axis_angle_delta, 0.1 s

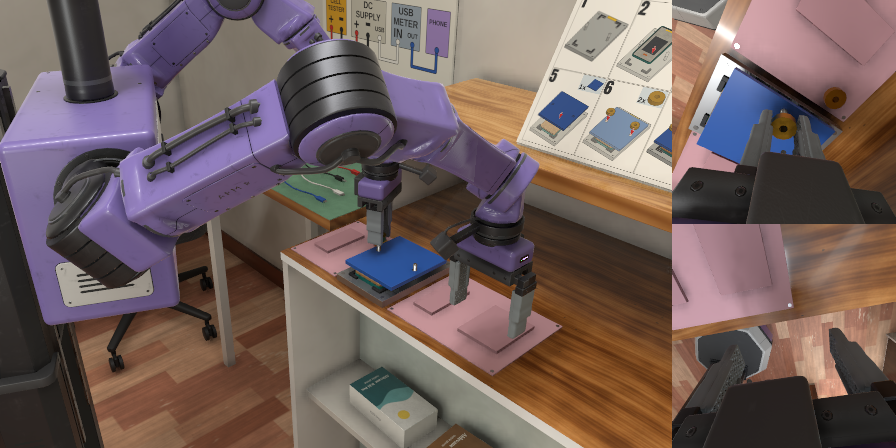R 548 -214 115, 0 0 -100, 42 -91 0, 94. L 500 127 70, 0 0 -100, 66 75 0, 26. Base. Camera 154 -894 654, 22 86 -46, 97 -26 -2

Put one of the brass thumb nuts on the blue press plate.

right position: 0.0 0.0 0.0
left position: 0.0 0.0 -0.7; gripper: 0.0
base: 0.0 0.0 0.0
